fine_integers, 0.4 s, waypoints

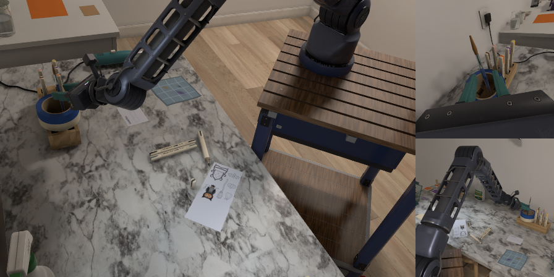R 804 582 901, 92 -8 -38, -8 -100 0, 34. Camera 211 1262 1565, 17 -71 -69, -93 -34 11
80356,58249,90095,25711,-1057,17153,3388

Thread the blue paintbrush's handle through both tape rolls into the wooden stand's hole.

78852,58386,91412,25730,-1052,17115,3388
